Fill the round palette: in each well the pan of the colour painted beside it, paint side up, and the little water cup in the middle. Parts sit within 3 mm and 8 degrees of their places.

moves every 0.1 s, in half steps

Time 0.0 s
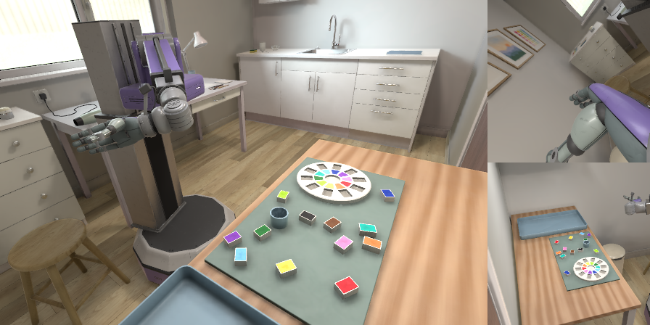C529 R399556389439503421423522560093t515490622i521603619m504605623r487605619l472601598e443545434

hold
B504497505
B514488517
R502500499 B527478531
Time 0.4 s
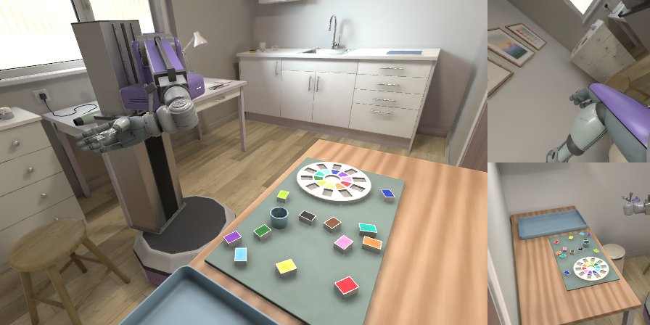C529 R406555385442503418421522557093t515490622i521603619m504605623r487605619l472602598e447545433

B535473540
B535473541
B527478532
B515487518
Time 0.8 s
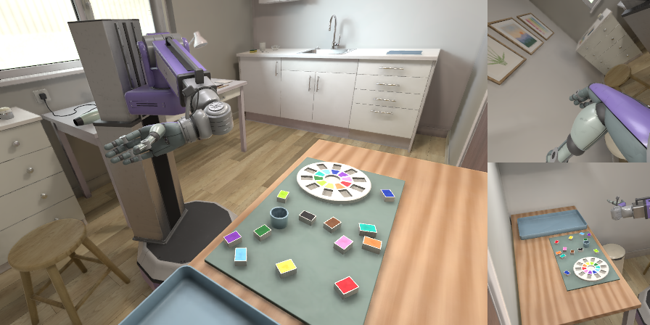C529 R432556372451503413415522549093t515490622i521603619m504605623r487605619l472602598e468545424

hold
hold
hold
hold
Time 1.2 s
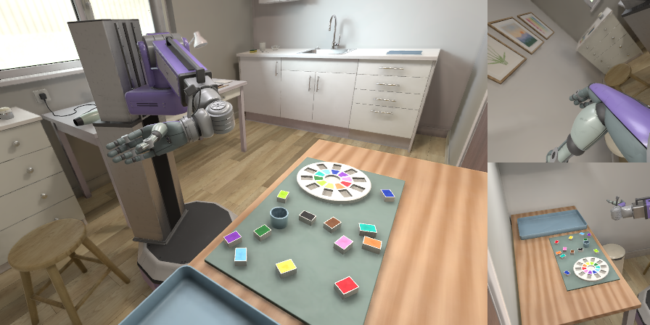C529 R432556373451503413415522548093t515490622i521603619m504605623r487605619l472602598e469545424

hold
R500500500
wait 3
Rm500498500
Ri498500500m500480500r500490503l500497501
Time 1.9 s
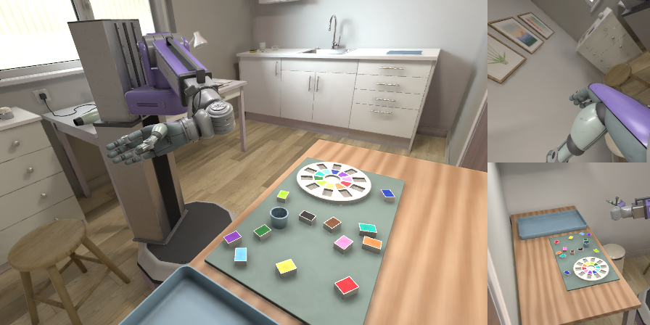C529 R432556372451503413415522548093t515490622i521603619m504604623r487605620l472601598e469545424

Ri496500500m500457492r500466500l501481506
Ri495500500m502441473r502439482l505453501
Rm502455468r503442465l509439479
Rm502476477r505462460l509453470
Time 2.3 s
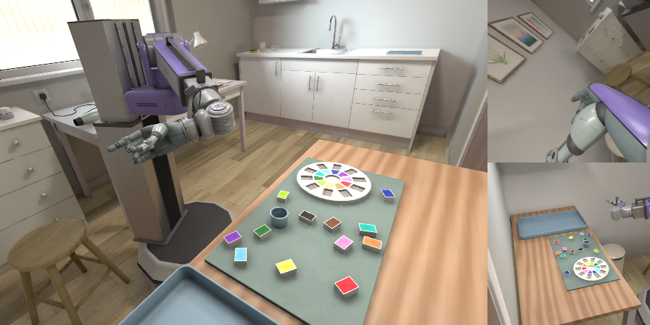C529 R432556372451503413415522548068t515490622i516603619m506542597r490540598l477545593e469545424

Ri499500500r504486474l507477472
Rm500496493r501495488l503494486
Rt500501500r500498495l502498493
R502496494500498500500t500504500i500496501l501499497
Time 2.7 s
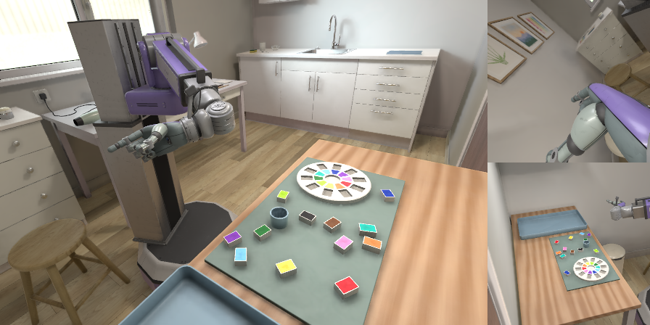C529 R432556372451503413415522548065t515490622i516603619m506537589r492532580l481533572e469545424

R506494487498494501500t500508500i500493502
R512486472495486505500t500510500i500491503r500500499
R520478458492478506500t500511500i500493502
R529470444492470508500t500511500i500494502
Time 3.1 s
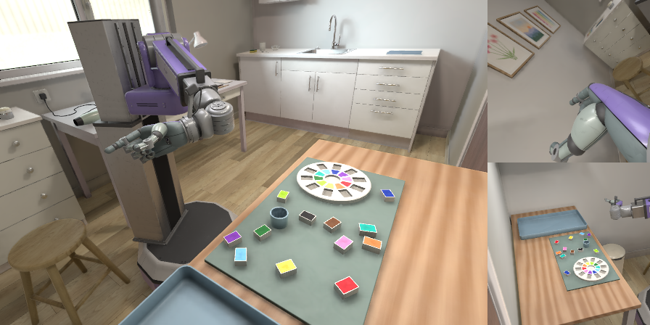C529 R435553365461498408410521538048t515502622i516594621m506537587r491531578l481532571e469545423

R536466435489464510500t500511500i500493501
R543464433491460512500t500510500i499491501
R548464434490460514500t500507500i499490501
R553464440492460514500t500505500i500491501
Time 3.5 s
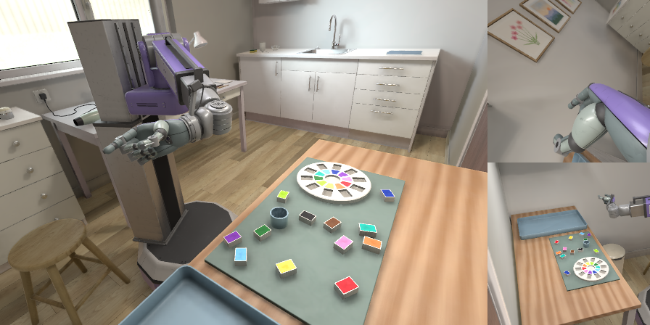C529 R443546354482491402403516516033t515513622i515585623m506537587r491531578l482532571e468544420

R557466443493460517500t500504500i500492500
R558470447495460517500t500504500i500495500
R560474452497460518500t500499500i500494500m501499499r500500499l501500499
R561476458499460518500t500495500i499500500l501500500
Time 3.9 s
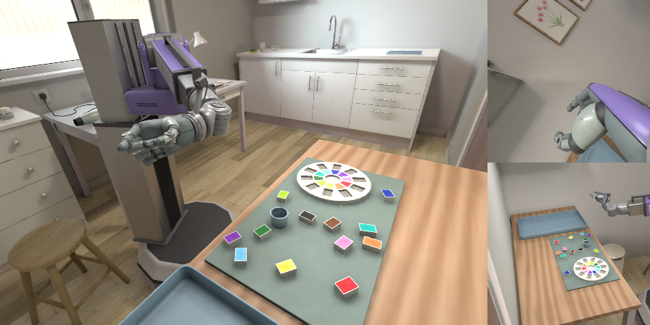C529 R458540341513487402401504486025t515516622i515576623m506536587r492531578l482532570e468543416

R564478461499460520500t500498500i500501500
R565484466501462521500t500503500
R566488470503462521500m500501501
R565492474505462522500
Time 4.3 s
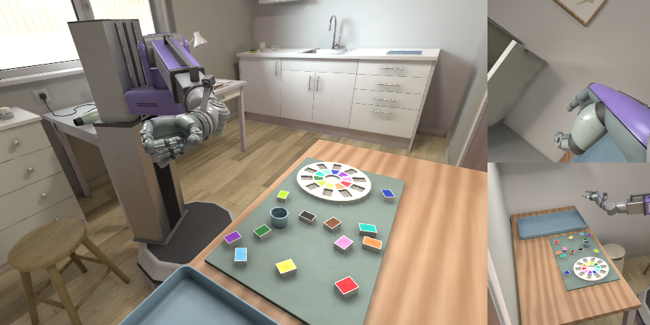C529 R471537334539492408408490462025t515517622i515577623m507536587r492531578l482532570e467542414

R564496478505464522500
R563502482506464522500
R562508485508466525500
R556514490510466525500
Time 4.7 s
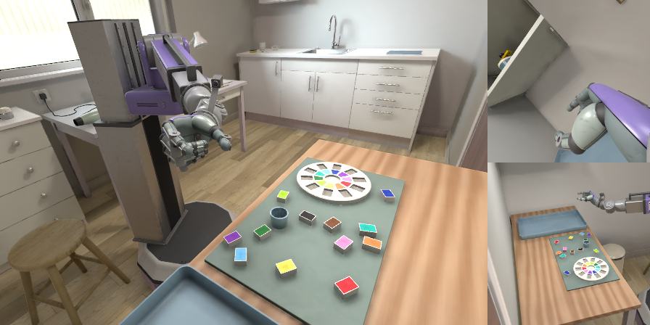C529 R485539331559504420422479441024t515518622i515577623m507537587r492531578l482532570e466541410

R555518494511466528500
R550524497512468526500
R548528498513470528500
R543532501513472528500
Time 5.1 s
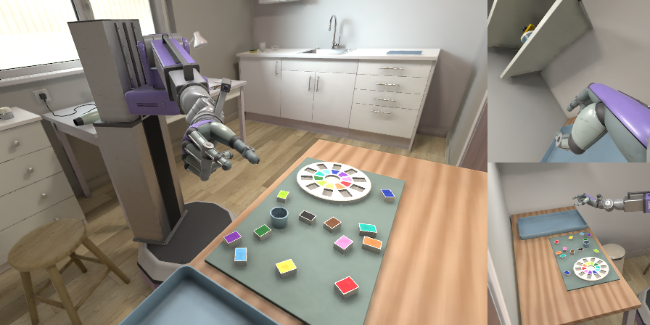C529 R494544331571520433438473426024t515518622i515577623m507537587r492531578l482532570e465540407

R538534504515472529500
R531538508517472529500
R525540509517474529500
R518544511517476529500
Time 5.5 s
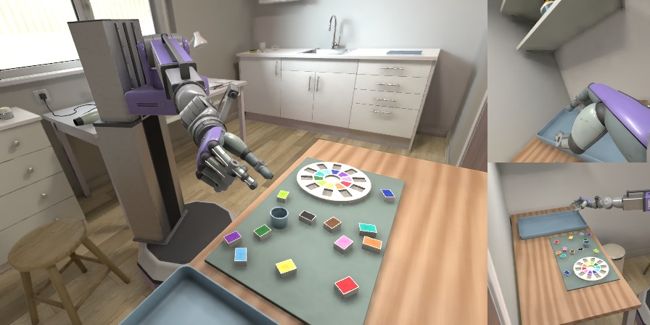C529 R501552332576541450458471414024t515518622i515577623m507537587r492531578l482532570e463539404

R513548512519478530500
R507550514520480532500
R500550516520482532500
R491552518520482532500
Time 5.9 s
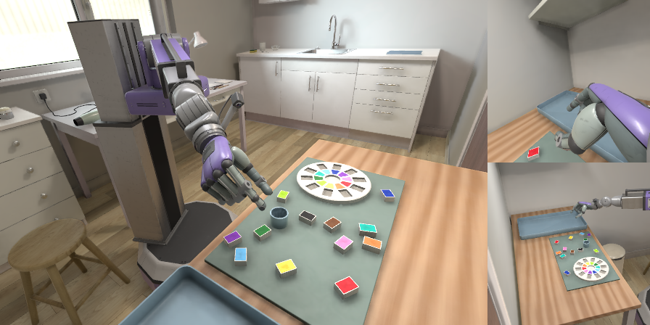C529 R503563335571562467477476406024t515518622i515577623m507537587r492531578l482532570e462537402

R485550519523484531500
R478552519522486533500
R474554520522486533500
R468562520524488533500
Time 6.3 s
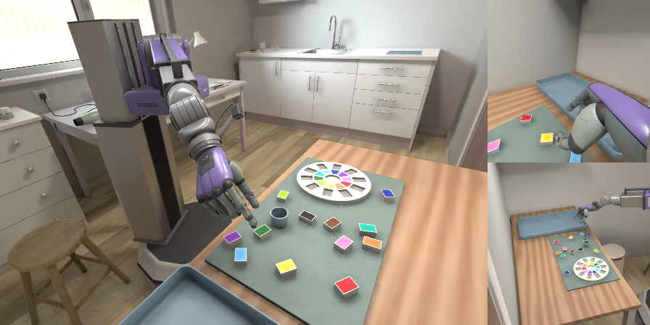C529 R498575340558580484491487401024t515518622i515577623m507537587r492531578l482532570e460537399

R463568521524490533500
R467576516519494528500
R478580511512496518500
R490570508506498508500
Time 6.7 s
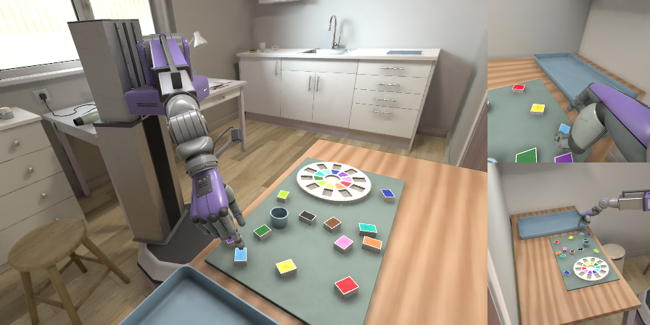C529 R491590343543590498497499400024t515518622i515577623m507537587r492531578l482532570e460542396

R497548505
R499524502
hold
hold
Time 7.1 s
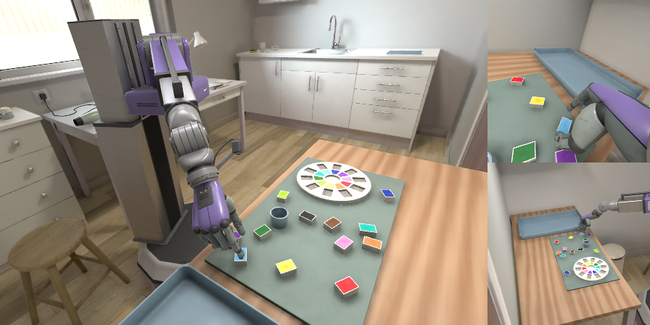C529 R491597344542591499498500400024t515518622i515577623m507537587r492531578l482532570e459547395

R499498502
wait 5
R499504498
R495510495
R495522495
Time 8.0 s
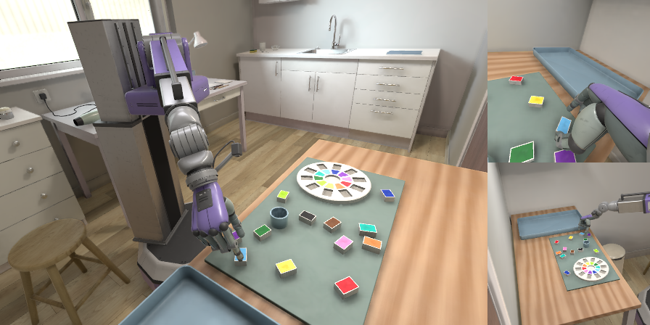C529 R491598343542591499498500400024t515518622i515577623m507537587r492531578l482532570e459548395

R499530498
R500530500
R501522502t500499500i500498500
R499514502t500503500i500495500
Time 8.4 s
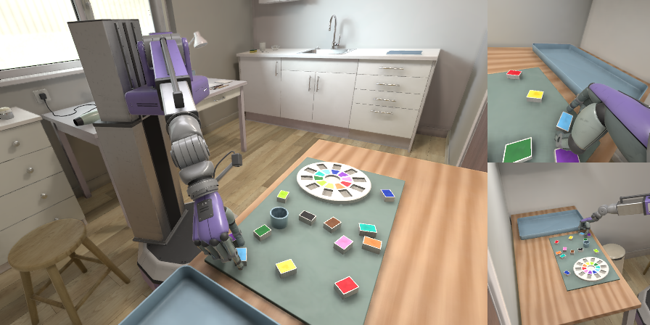C529 R490604343542591499498500400024t515518622i515577623m507537587r492531578l482532570e459553394

Rt500506500i500492500
Rt500510500i500490500
Rt500510500i500494500
Rt500500499i500498500
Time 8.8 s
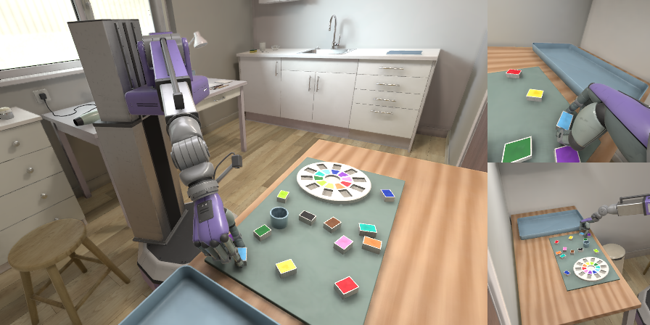C529 R490605343542591499498500400014t515524623i515570623m507537587r492531578l482532570e459554394

Rt500503498i500493499m500499499
Rt500508497i501489498m500498496r500499496l501500497
R499492502t501513497i502487498l502499496
R499482502t501513497m500498496r500499496
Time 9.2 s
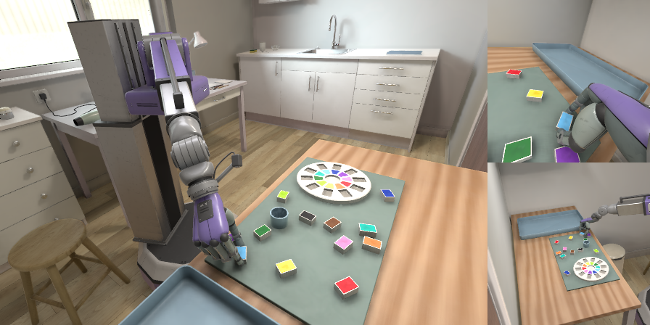C529 R490604343542591499498500400013t515523622i515568623m507535584r492530575l483531567e459554394

R501470502m500498496r500499496l502499496
R509456513m500498496r500499496l501499496
R517448523m500499496r500499496l501499496
R513460520m500499496r500499496l501500496
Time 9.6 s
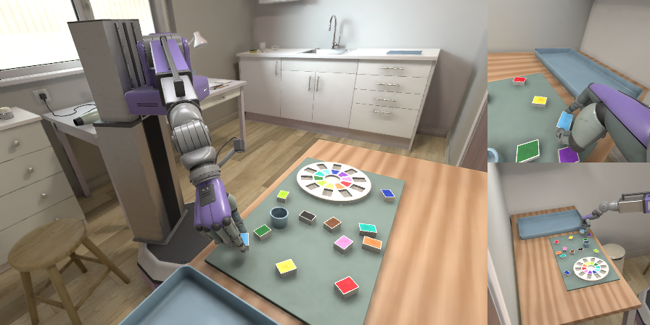C529 R492596345542591499498500400012t515524622i516568623m507533579r492529571l483530562e460547397

R506482508500498500500i501488498m500499496r500499496l501500497
Rm500499496r500499496l501500497
R500498500m500499496r500499496
hold
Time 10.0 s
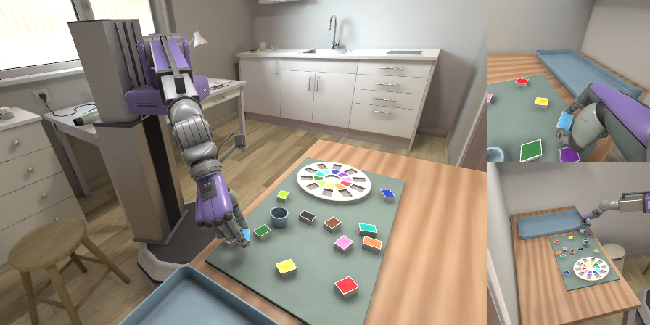C529 R493595346542591499499500400011t515524622i515568623m507532575r492528567l484530559e461545397

R504494507m500500497r500500497l500501499
R512490518
R527486538500498500500m500500497r500500497l500501499
R544486559500496500500
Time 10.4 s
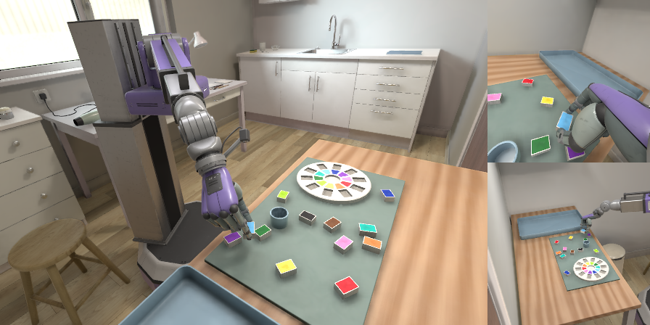C529 R496593351542591500499500400011t515524622i515567623m507532571r492528565l483531557e462544401

R557490575500496500500
R564496585500496500500
R566498588502494499500t502512497m500501499r499501498
R566498588502494499500
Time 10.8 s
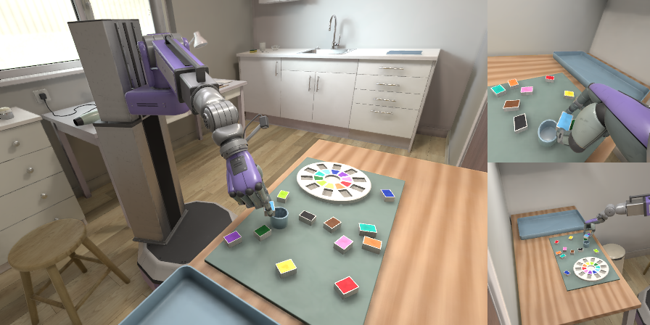C529 R509592367542591501502500400011t515524622i515567623m507532570r492528564l483531556e471543414

R566498588501494498500
R565500590501494498500
R564500587501494498500
R566498588502494499500
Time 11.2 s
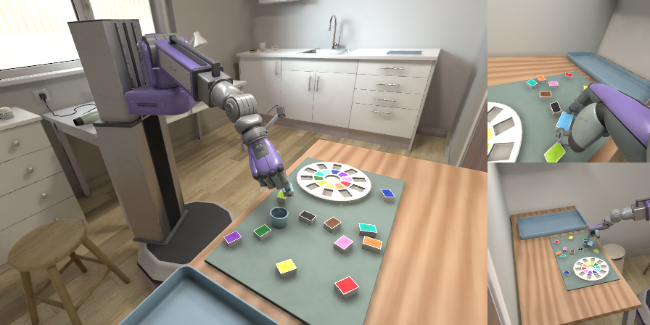C529 R522592385543590503506500400012t516524622i515567623m507533570r492529564l483531556e480543429

R566498588502494499500
R566498588
R566500588500494500500
R564500585500494500500
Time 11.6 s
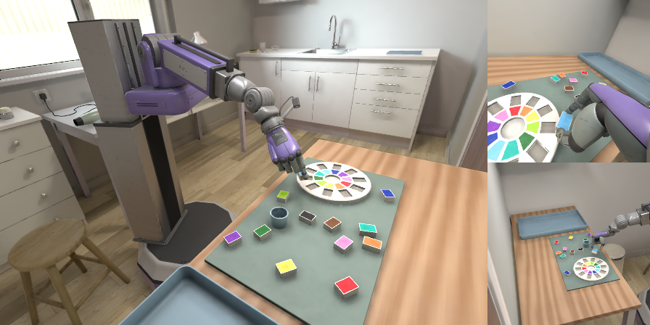C529 R533592400543590504509501400012t516524622i515567623m507533570r492529564l483531556e489542443

R566502588501494498500
R566506588502494499500
R562516585502494499500
R561530580502494499500
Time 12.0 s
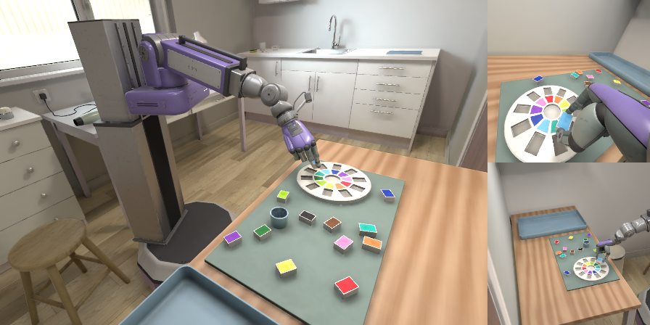C529 R546594417543590506512501401012t516524622i515567623m507533570r492529564l483531556e498543456

R552534568
R537530549501496498500
R519518528t500512497
R507508512
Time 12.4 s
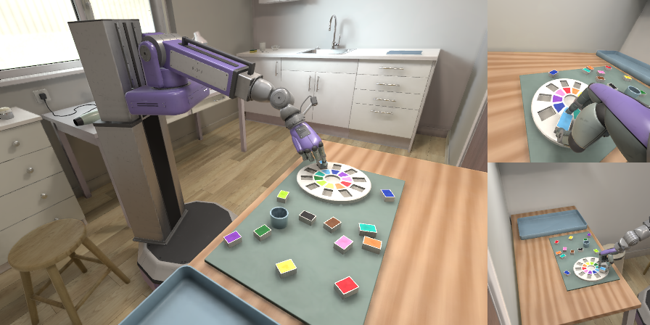C529 R554600428543590507515501401012t516524622i515567623m507533570r492529564l483531556e504549464

hold
hold
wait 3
R499500498
hold
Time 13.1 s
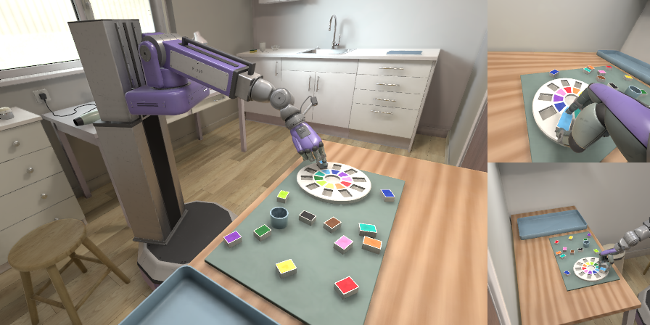C529 R555600429544590508515501401012t515524622i515567623m507533570r492529564l483531556e504549464

hold
R498498499
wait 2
R499500502499498504500
R501502502498498506500
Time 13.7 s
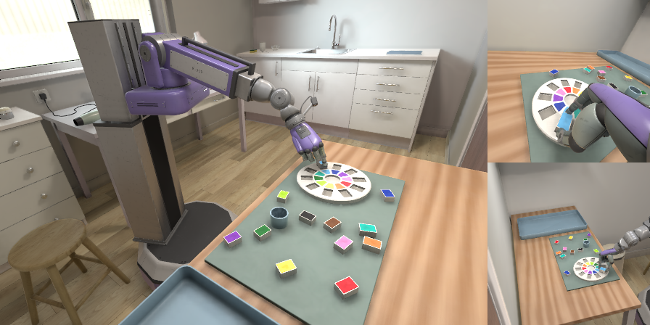C529 R554600429542590508516501401012t515524622i515567623m507533570r492529564l483531556e504549464

R501504502
R500506500499500502500
R498506499
R498506499
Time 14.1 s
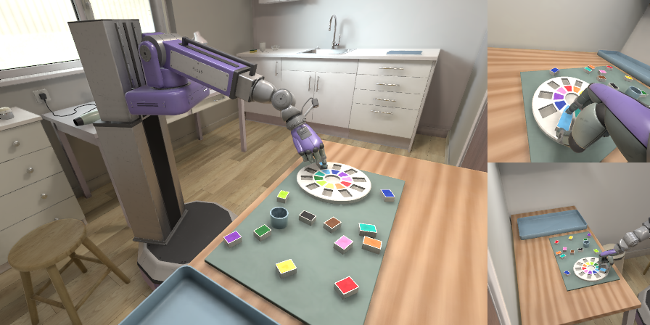C529 R555602429541591507516501401012t515524622i515567623m507533570r492529564l483531556e505549464

hold
hold
hold
Rt500509498i501491499r500500499
R500500500t500503500i500497500
